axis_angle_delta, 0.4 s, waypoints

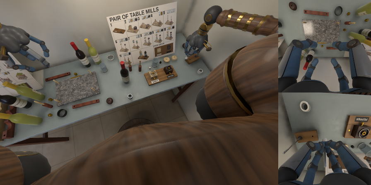R 520 -595 986, 0 0 -100, 68 74 0, 0, tips 0 -9 179, 10 0 179, 0 10 179, -9 0 179. L 603 350 1188, 0 0 -100, -72 70 -1, 76, tips 0 48 179, 48 0 179, 0 -48 179, -48 0 179. Base. Camera 90 -21 1620, 36 -13 -92, -34 -94 0

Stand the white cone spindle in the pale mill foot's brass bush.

right position: -1.5 14.7 2.7; rotation: 0.69 0.73 0.00 0.1; thumb: 0.0 1.7 -1.1; index: -2.3 0.0 -1.6; middle: 0.0 -2.6 -1.8; ring: 2.4 0.0 -1.6
left position: 0.0 0.0 0.0; gripper: 7.7; thumb: 0.0 0.0 0.0; index: 0.0 0.0 0.0; middle: 0.0 0.0 0.0; ring: 0.0 0.0 0.0
base: 0.0 0.0 0.0
